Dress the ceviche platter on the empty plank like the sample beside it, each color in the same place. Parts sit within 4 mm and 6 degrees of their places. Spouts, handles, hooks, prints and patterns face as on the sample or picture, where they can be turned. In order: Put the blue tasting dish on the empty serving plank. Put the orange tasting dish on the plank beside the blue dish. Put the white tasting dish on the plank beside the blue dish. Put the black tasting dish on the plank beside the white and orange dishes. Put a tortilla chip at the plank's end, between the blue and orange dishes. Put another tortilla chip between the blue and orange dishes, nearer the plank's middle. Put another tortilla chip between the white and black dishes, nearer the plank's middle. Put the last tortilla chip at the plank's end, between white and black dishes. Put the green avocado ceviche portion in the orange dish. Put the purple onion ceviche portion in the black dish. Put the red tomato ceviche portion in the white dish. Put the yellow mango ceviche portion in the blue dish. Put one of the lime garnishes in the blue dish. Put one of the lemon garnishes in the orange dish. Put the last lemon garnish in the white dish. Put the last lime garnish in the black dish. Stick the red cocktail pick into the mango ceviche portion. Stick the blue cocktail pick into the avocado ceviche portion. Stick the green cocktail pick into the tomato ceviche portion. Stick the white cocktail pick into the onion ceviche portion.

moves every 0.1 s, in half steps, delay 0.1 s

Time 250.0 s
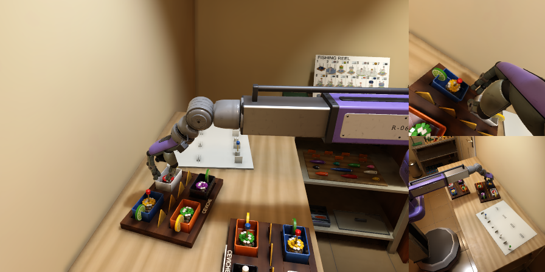C527 R471620426500600500405501531020t515530622i524565623m506565623r492531578l482532571e524569418

R579494588500490500500
R579496588500490500500
R580498590500490500500
R579498588502490499500
R577498589502490499500
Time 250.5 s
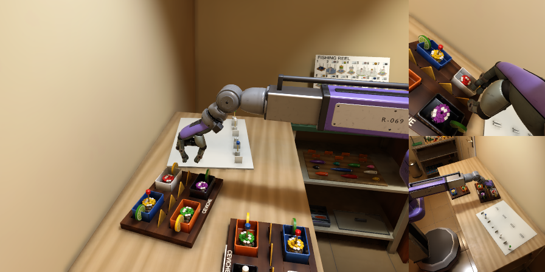C527 R491619448500600500403500523020t515530622i524565623m506565623r492531578l482532571e543568438

R577498587500490500500
R577500587500490500500
R579500588500490500500
R579500588502492499500
R578504586502492499500
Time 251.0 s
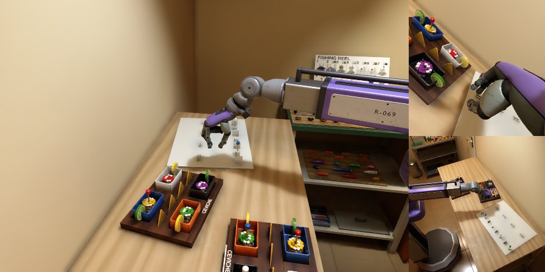C527 R513619473499600500401499513020t515530622i524565623m506565623r492531578l482532571e565569462

R576508585499492498500
R572514580499492498500
R562520569502494499500
R545526548502496499500
R524526526
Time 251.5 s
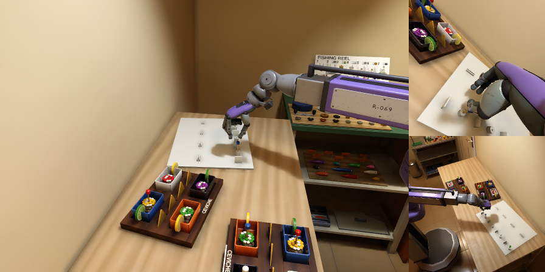C527 R530622492500600500400499507020t515530622i524565623m506565623r492531578l482532571e576571477

R509518511
R503508503
hold
hold
hold
hold
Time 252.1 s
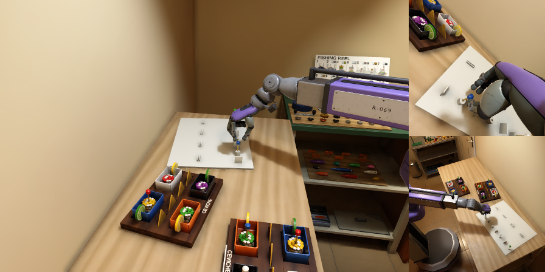C527 R533626496500600501400500506020t515530622i524565623m506565623r492531578l482532571e579574480

hold
R498500496
hold
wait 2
R499506503498498501500
R498512505
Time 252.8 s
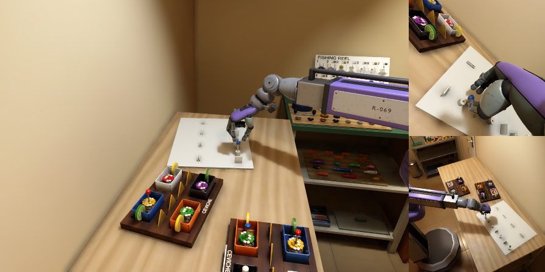C527 R532626495500600501400500506020t515530622i524565623m506565623r492531578l482532571e579574480

R499518503
R500518500
R502514499
R500510500
hold
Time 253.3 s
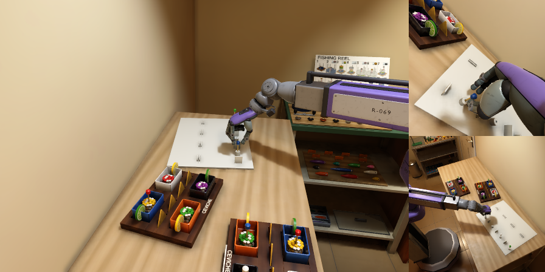C527 R532630496500600500400500505020t515530622i524565623m506565623r492531578l482532571e578578481

hold
Rt500502500i500498500m500498500
Rt500505500i500495500m500495500
Rt500505500m500495500
Rt500505500i500495499m500495500
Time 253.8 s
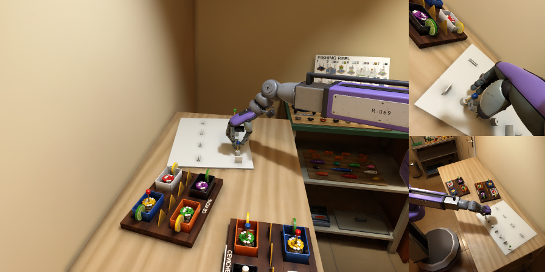C527 R532631496500600500400500505016t515532622i524563623m506563623r492531578l482532571e578579481

Rt500504500i500495499m500495500
Rt500504500m500494500
Rt500499499i500497499m500500499
Rt500499499i500496499
hold
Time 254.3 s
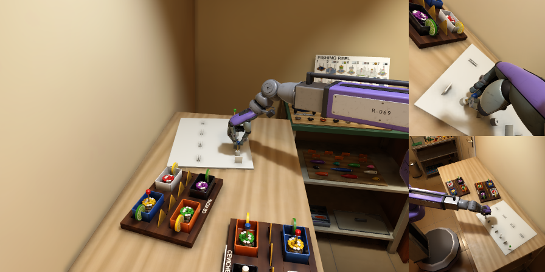C527 R532631496500600500400500505007t515535623i524556621m506558624r492531578l482532571e578578481

hold
Rt500503499i500501500m500499499
Rt501508498i499499500m500497499r500499497l501500498
Rt500506499r500499496l501499496
Rt500505499r500499496l502499496
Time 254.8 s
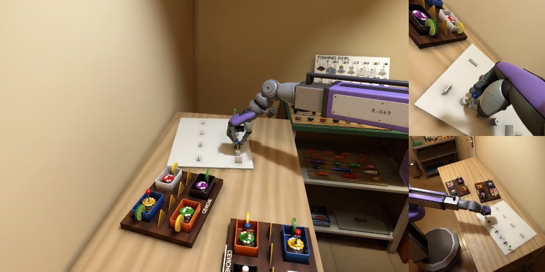C527 R532631496500600500400500505006t515535621i524554621m506559622r492531578l482532570e578579481

Rt500505498i500497499m500496498r500499496l502499496
Rt500507497m500495498r500499496l502500496
Rr500499496l501499496
Rt500507498r500499496l501499496
R502494499m499495498r500499496l501500497
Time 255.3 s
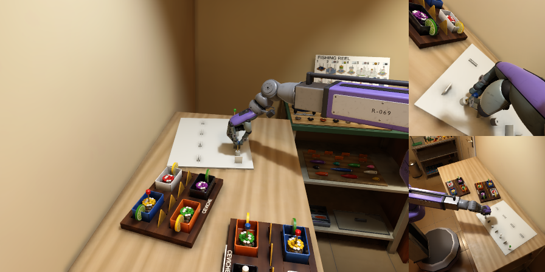C527 R532631496500600500400500505004t515537621i524553621m507559622r492529572l483531563e578579481

R502484499t500507498i499498499m499494498r500499496l501500497
R502470499i499497499r500499496l500500498
R502460499t500508497r500500496l500500498
R494452487
R482446464500502500500r500500497l500501499
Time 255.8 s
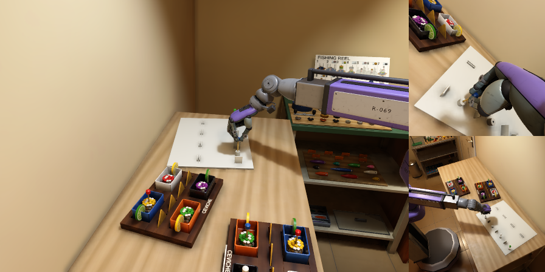C527 R532626496500600500400500505004t515537621i523553620m506558623r492528567l483530559e578574481

R471448436500504500500m500494497r499500497
R461462414500508500500t500509497m500493497
R454474402500510500500t500510497i499497499
R449484398500510500500t500510496r500501498l501500500
R449492396500508500500
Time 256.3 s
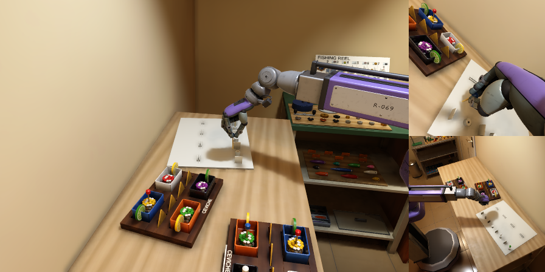C527 R524615479500600500401500510003t516537621i523552620m506558623r492528565l483531557e572565465

R449496396498508501500m500492497
R449498398498510501500
R451498395498510501500
R451500397499510503500
R451500397501510502500
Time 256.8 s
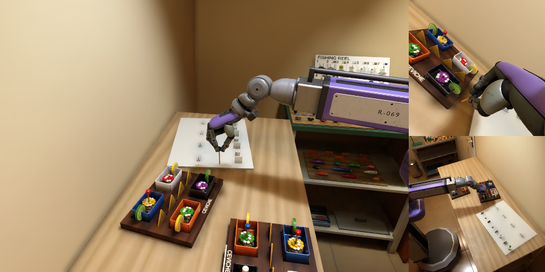C527 R509614449500600500402500520003t516537621i523553620m506558623r492529564l483531556e559565436

R449500398500510500500
R449500398498510501500
R449502398498510501500
R451504397498510501500
R454510404498508501500
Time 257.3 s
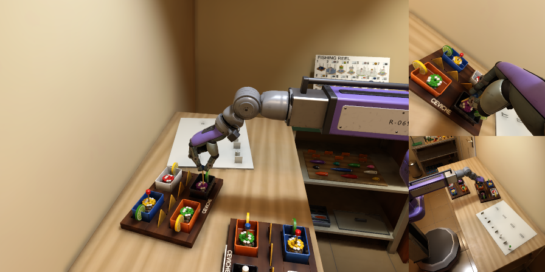C527 R497615425500600500404500528003t516537621i523553620m506558623r492529564l483531556e549565417

R461516419499506503500
R473522442501504502500
R487522469500502500500
R496516491
R500506500t499510497i500498499m499491496
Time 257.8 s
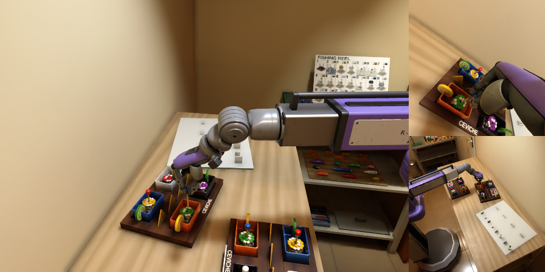C527 R488620406500600501406500533003t516537621i523553620m506558623r492529564l483531556e540569401

hold
hold
R503498501
hold
hold
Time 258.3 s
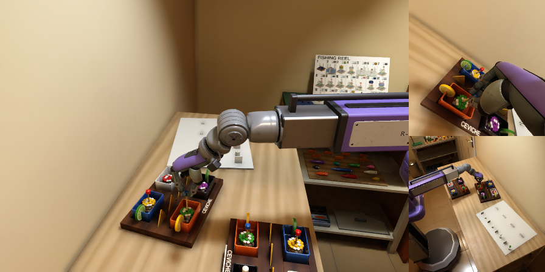C527 R488621406500600500406500533003t515537622i524552620m505558623r492529564l483531556e540570401

R503498503
hold
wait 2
R500502500508502503500
R500506500516502506500
R502508499
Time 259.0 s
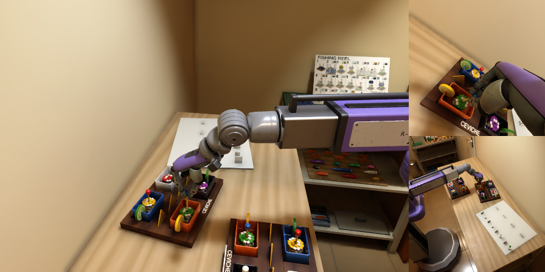C527 R487621406499600502406499533003t515537622i524552620m505558623r492529564l483531556e541570400

R503506501
hold
Rt498509496i499499500m500491495
hold
hold
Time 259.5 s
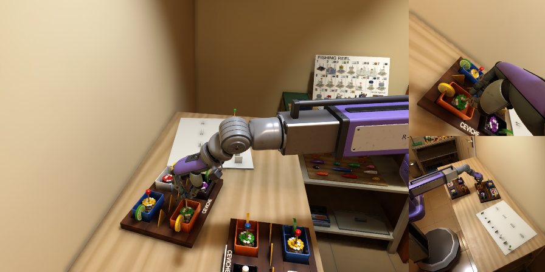C527 R487623406497600507406495534003t515537622i523552620m505558623r492529564l483531556e541572398

hold
R503500503498500501500
R503500503496500502500
R503504503
R501506502
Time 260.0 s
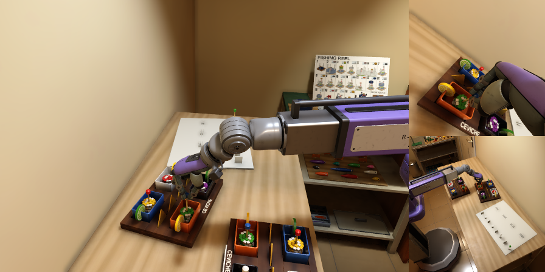C527 R488623406497600506406495534003t515537621i523552620m505558622r492529564l483531556e542573398

R501508502
R501508502t499507497m500493497
R503506501t500502499i500499500m500498499r500500499
Rt500499500i500501500m500501500r500499500
Rr499500500
